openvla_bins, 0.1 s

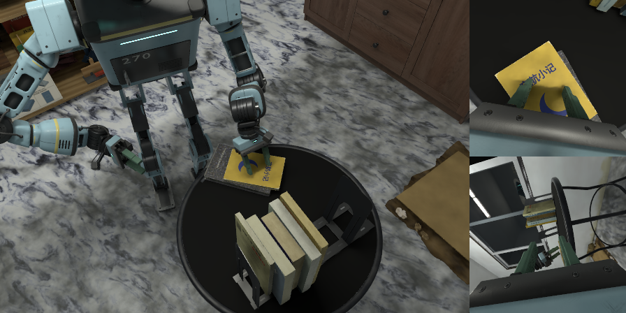R -313 31 1287, 80 47 -38, 2 61 79, 43. L 78 32 1289, 24 84 49, -86 42 -28, 60. Base. Camera 1100, -3 -60 -80

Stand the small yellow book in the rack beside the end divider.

134 125 131 128 126 125 99 122 127 130 128 128 128 139 128 128 128
